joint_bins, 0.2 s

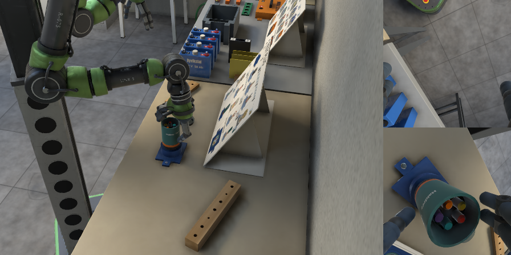R joints 2 -30 123 -14 -85 -119, 258 -202 958, -19 37 -91, -41 81 41, 78, tips 0 -48 145, 12 47 147, -12 47 147. L joints 31 -16 126 -42 -105 -104, 272 420 1042, 0 0 -100, -51 86 0, 126, tips 0 75 145, 12 -74 147, -12 -74 147. Torso joints 813. Base. Camera 35 -1206 1802, 22 74 -64, 96 -28 0

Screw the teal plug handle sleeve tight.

126 130 127 134 134 98 158 128 128 128 128 128 128 128 128 128 128 128 128 128 128 128 255 128 128 128 128 128 128 128 128 128 128 128 128 128
